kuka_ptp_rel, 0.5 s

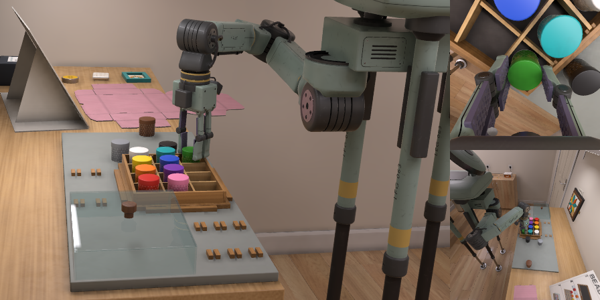R joints 90 99 -69 139 -68 97 -167, 505 -93 75, 0 0 -100, 63 -77 0, 40. Torso joints 577. Base. Camera 816 1448 576, -23 -92 -30, -97 22 6

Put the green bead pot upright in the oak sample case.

GRIP(56.4)
